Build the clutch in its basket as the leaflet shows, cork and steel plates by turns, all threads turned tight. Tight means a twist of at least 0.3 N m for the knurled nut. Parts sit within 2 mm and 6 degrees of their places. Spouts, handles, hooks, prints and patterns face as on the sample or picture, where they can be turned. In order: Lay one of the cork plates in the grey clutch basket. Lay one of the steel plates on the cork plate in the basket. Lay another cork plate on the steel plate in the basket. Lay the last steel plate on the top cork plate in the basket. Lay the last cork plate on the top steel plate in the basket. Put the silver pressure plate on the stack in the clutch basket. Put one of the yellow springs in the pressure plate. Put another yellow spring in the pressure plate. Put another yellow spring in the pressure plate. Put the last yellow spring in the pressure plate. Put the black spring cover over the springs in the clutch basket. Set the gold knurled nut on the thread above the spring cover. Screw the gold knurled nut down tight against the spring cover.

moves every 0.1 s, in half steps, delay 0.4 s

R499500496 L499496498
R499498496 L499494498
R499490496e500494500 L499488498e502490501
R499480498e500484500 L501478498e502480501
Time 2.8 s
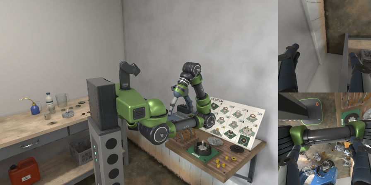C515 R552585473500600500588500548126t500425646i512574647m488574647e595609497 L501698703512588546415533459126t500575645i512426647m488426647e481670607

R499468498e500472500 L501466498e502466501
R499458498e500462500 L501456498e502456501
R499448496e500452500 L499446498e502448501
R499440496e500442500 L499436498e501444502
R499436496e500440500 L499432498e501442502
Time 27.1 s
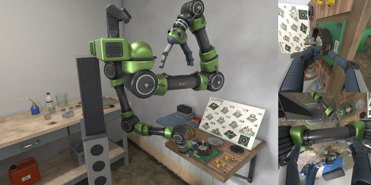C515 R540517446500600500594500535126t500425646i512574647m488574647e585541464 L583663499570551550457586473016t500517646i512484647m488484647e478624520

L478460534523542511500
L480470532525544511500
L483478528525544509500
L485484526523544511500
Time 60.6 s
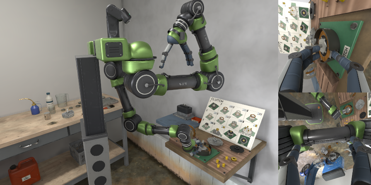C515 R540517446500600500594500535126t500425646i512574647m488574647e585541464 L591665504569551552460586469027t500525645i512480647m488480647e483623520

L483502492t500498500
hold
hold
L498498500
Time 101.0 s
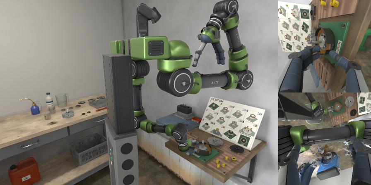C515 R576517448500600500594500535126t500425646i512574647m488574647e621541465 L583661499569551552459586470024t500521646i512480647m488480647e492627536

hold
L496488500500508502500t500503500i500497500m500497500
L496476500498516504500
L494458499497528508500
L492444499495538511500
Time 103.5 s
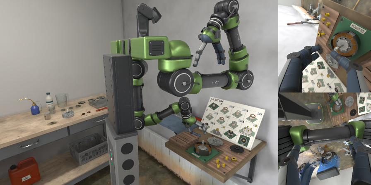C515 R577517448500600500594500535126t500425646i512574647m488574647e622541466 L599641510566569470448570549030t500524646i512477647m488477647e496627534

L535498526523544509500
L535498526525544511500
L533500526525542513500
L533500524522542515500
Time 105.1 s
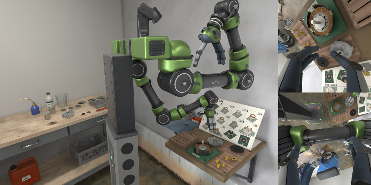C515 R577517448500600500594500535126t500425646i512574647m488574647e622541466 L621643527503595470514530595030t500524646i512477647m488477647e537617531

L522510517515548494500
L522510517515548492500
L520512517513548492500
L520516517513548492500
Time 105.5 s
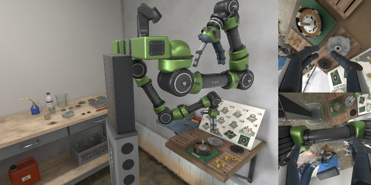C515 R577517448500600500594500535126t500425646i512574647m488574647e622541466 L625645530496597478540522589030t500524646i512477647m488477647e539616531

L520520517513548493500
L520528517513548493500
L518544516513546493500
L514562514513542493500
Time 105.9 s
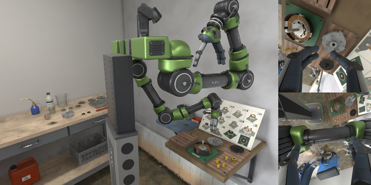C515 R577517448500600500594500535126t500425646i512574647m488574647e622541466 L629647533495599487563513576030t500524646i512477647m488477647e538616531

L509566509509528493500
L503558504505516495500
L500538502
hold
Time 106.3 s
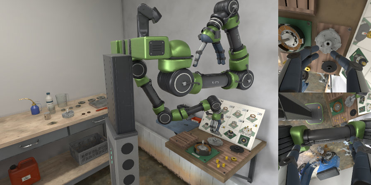C515 R577517448500600500594500535126t500425646i512574647m488574647e622541466 L633653536496600496582506557030t500524646i512477647m488477647e536617532

hold
hold
hold
hold
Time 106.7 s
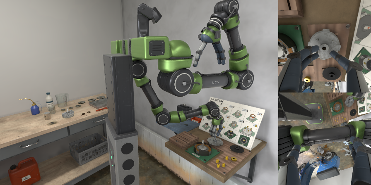C515 R577517448500600500594500535126t500425646i512574647m488574647e622541466 L634662537498600499587502548030t500524646i512477647m488477647e534618532

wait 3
L496506502
L496514502
L494522501
L496526500
L496524500
L498522500
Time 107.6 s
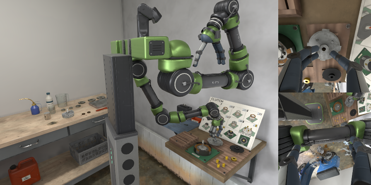C515 R577517448500600500594500535126t500425646i512574647m488574647e622541466 L634663537498600499587502548030t500524646i512477647m488477647e534618532

L498514500
L498506500500500500500
hold
Lt500495500i500504500m500504500
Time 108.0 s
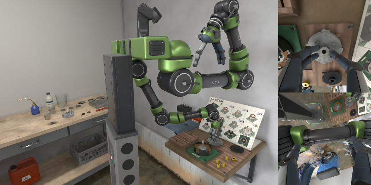C515 R577517448500600500594500535126t500425646i512574647m488574647e622541466 L634666537498600499587502549030t500524646i512477647m488477647e533619532

Lt500494500i500505500m500505500
Lt500494500i500505500m500505500
Lt500498500i500501500m500501500
Lt500493497i500505498m500505498
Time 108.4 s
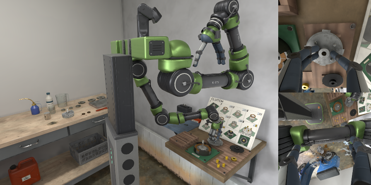C515 R577517448500600500594500535126t500425646i512574647m488574647e622541466 L634668537498600499587502548030t500524646i512477647m488477647e533619532

Lt500487494i500509496m500510496
Lt500483492i500513495m500514495
Lt500484493i500512496
hold
Lt500485494
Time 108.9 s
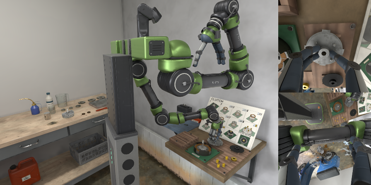C515 R577517448500600500594500535126t500425646i512574647m488574647e622541466 L634668537498600499587502548023t500520646i512480647m488480647e533619532

hold
hold
L498486500
L496470500
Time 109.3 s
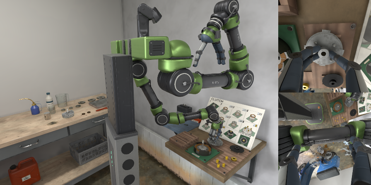C515 R577517448500600500594500535126t500425646i512574647m488574647e622541466 L634668537498600499587502549021t500519645i512481646m488480646e533619532

L493444495
L487420490
L476398483
L463392471500498500500
L439414454500494500500
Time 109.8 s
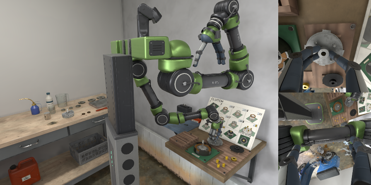C515 R577517448500600500594500535126t500425646i512574647m488574647e622541466 L634666537498600499587502549021t500518645i512481646m488480647e533619532

L417448436500490502500
L402478424500488502500
L397492419500488502500
L399498421500488500500
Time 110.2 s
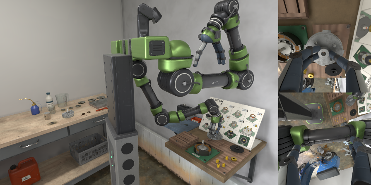C515 R577517448500600500594500535126t500425646i512574647m488574647e622541466 L631653534498600499587502549021t500518645i512481646m488480647e533619531

L404500426500488500500
L423502440500490500500
L443500457
L468500478498496502500
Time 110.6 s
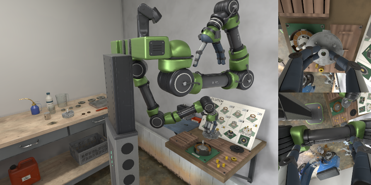C515 R577517448500600500594500535126t500425646i512574647m488574647e622541466 L617647523498600499584502554021t500518645i512481646m488480647e523622528

L485498490
hold
Lt500486495m500514495
hold
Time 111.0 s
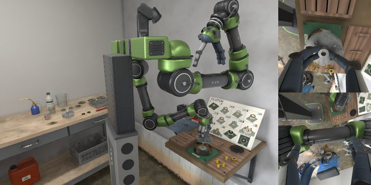C515 R577517448500600500594500535126t500425646i512574647m488574647e622541466 L603647512499600499581501559021t500518645i512481646m488480647e514625527

hold
hold
hold
hold
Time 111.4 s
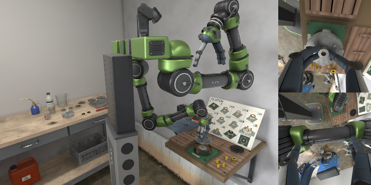C515 R577517448500600500594500535126t500425646i512574647m488574647e622541466 L602648511498600498580503559021t500519645i512481646m488480647e513625527

L498506502500498502500
L498514502498496502500
L498518502498494502500
L498516502498496502500
L498512502
L498510502
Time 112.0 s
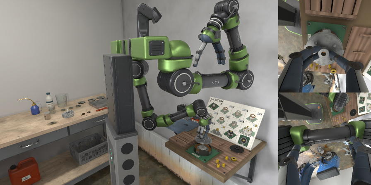C515 R577517448500600500594500535126t500425646i512574647m488574647e622541466 L602648511497600498580503560021t500519645i512482646m488480647e513625527

hold
L498502500
hold
hold
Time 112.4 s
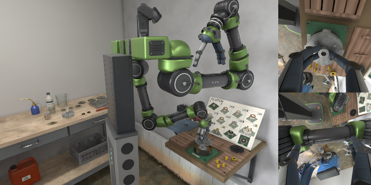C515 R577517448500600500594500535126t500425646i512574647m488574647e622541466 L602651511496600497579505561021t500519645i512482646m488480647e513625528

hold
L498510500
L498524502
L496538502498500500500
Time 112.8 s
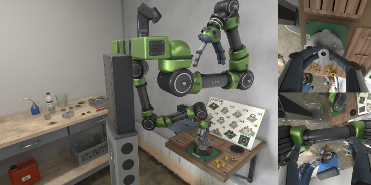C515 R577517448500600500594500535126t500425646i512574647m488574647e622541466 L602652511496600497579505561021t500519645i512482646m488480647e513625528

L496542502
L496538500
L498532500
L498526500
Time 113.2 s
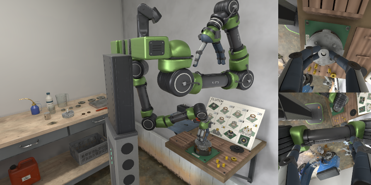C515 R577517448500600500594500535126t500425646i512574647m488574647e622541466 L602656511496600497579505561021t500519645i512482646m488480647e511625528

L498520500
L498512500
L498506500t500490497i500509497m500511496
Lt500497499i500503499m500504499
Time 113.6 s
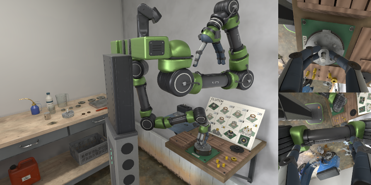C515 R577517448500600500594500535126t500425646i512574647m488574647e622541466 L602662511496600496579505561021t500519645i512482646m488480647e510626529

Lt500501500i500499500m500499500
Lt500502500i500498500m500498500
Lt500503500i500497500m500497500
Lt500503500i500497500m500497500
hold
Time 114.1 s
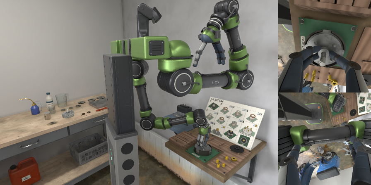C515 R577517448500600500594500535126t500425646i512574647m488574647e622541466 L602664511497600496579505561022t500520645i512481646m488480647e509626529

Lt500503500m500499500
hold
hold
Lt500502501
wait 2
L498484502
L498464500
L501430492
L505408478i500499500
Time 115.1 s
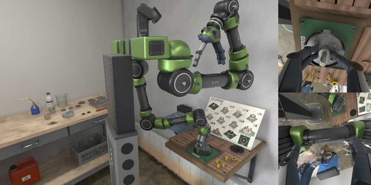C515 R577517448500600500594500535126t500425646i512574647m488574647e622541466 L602664511497600496579505561029t500523645i512477646m488476647e509626529

L513422441502500498500
L522452402t500496500i500504500m500505500
L527482372502502498500m500506500
L531496361502502498500t500495500i500505500
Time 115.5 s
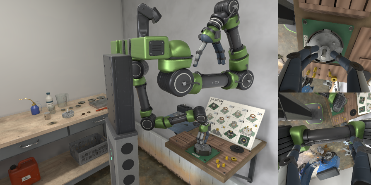C515 R577517448500600500594500535126t500425646i512574647m488574647e622541466 L602655510497600496579505561031t500524645i512477646m488476647e512625528

L531506361502502498500t500496500i500505500m500505500
L530518367502502498500t500499500i500501500m500502500
L523546394t500494498i500505499m500506498
L515570425t500498499i500502499m500502499
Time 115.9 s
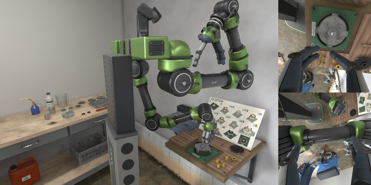C515 R577517448500600500594500535126t500425646i512574647m488574647e622541466 L606650493498600498579503561023t500521645i512481646m488481647e521622520

L507576461t500493498i500506498m500506498
L502564484t500500501i500501500m500501500
L498540496t500495499i500504499m500504499
Lt500503501i500498501m500497501
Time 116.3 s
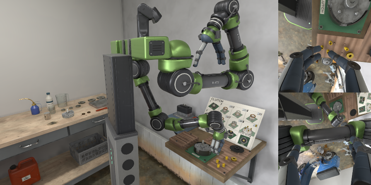C515 R577517447500600500594500535126t500425646i512574647m488574647e622541466 L611656473498600499580502560014t500516644i512485646m488485646e528618511

Lt500503501
hold
L498500502
Li500499501
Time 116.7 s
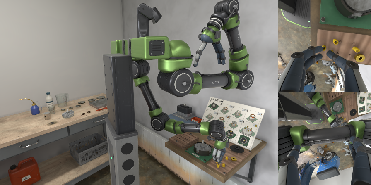C515 R577517448500600500594500535126t500425646i512574647m488574647e622541466 L612664471498600499580502560008t500513644i512487645m488488645e528618510

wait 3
L498506502
L498514504
L498522504
L498524504
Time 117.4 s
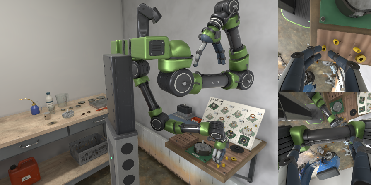C515 R577517448500600500594500535126t500425646i512574647m488574647e622541466 L612665471498600499580502560015t500516645i512484647m488485646e528618510

L498524502
L498520502
L498514500
L498506500
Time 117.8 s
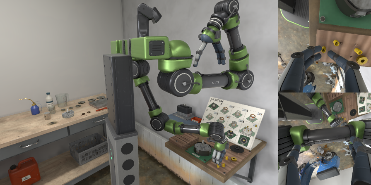C515 R577517448500600500594500535126t500425646i512574647m488574647e622541466 L612668471498600499580502560015t500516645i512484647m488485646e528618511

hold
Lt500497501i500505500m500503501
Lt500496501i500506500m500504501
Lt500495500i500506500m500505500
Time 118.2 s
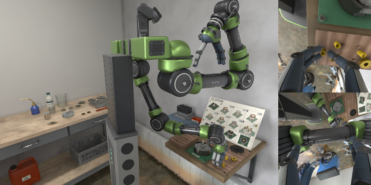C515 R577517448500600500594500535126t500425646i512574647m488574647e622541466 L612671471498600499580502560015t500516645i512484647m488485646e528618511

Lt500494500i500506500m500506500
Lt500494500i500506500m500506500
Lt500498499i500502499m500502499
Lt500497498i500502498m500502498
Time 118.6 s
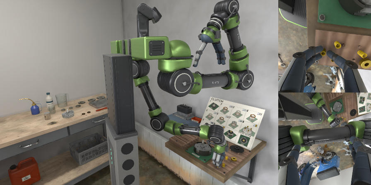C515 R577517448500600500594500535126t500425646i512574647m488574647e622541466 L612671471498600499580502560007t500513646i512489647m488488647e528618511

hold
hold
Lt500498499m500503499
hold
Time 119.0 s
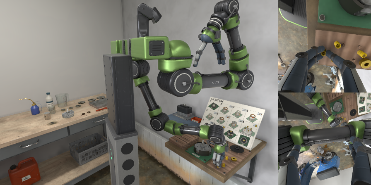C515 R577517448500600500594500535126t500425646i512574647m488574647e622541466 L612671471498600499580502560004t500511646i512492647m488490647e528618511

hold
L498482502
L498460502
L498424502500502498500
L497396510500504498500
L492386535500512500500
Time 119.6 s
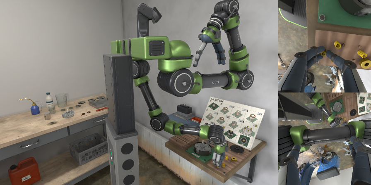C515 R577517448500600500594500535126t500425646i512574647m488574647e622541466 L612671471498600499580502560003t500511646i512492646m488490647e528618511

L486398567500524500500
L480430602500536500500
L475462624500544498500
L473486638502548498500
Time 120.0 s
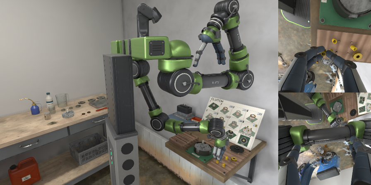C515 R577517447500600500594500535126t500425646i512574647m488574647e622541466 L612656473499600499581502558003t500511646i512492646m488490647e528618511

L473496642502550498500
L473498642502550498500
L474502636500548498500
L476524612500540498500
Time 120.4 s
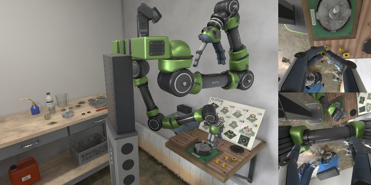C515 R577517448500600500594500535126t500425646i512574647m488574647e622541466 L608647491499600499592501539003t500511646i512492646m488490647e520623521

L482550582500530498500
L488562547
L493558521502508498500
L497538506
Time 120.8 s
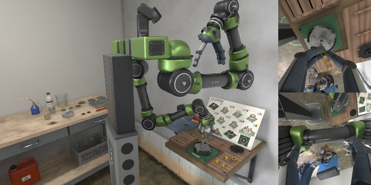C515 R577517448500600500594500535126t500425646i512574647m488574647e622541465 L605647511499600499599501515003t500511646i512492646m488490647e512625529

hold
hold
Lt500497499i500501500
hold
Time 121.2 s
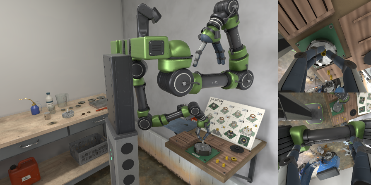C515 R577517448500600500594500535126t500425646i512574647m488574647e622541465 L603657519500600500600500505003t500511646i512492646m488490647e504627532

hold
hold
hold
hold
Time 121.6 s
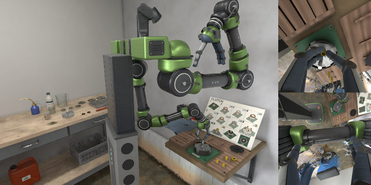C515 R577517448500600500594500535126t500425646i512574647m488574647e622541466 L603658519500600500600500505003t500511645i512491647m488490647e503627532

hold
hold
hold
L500500500
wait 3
L498504500
L498508500498500500500
L498512500
L498514502
L498514502500500500500
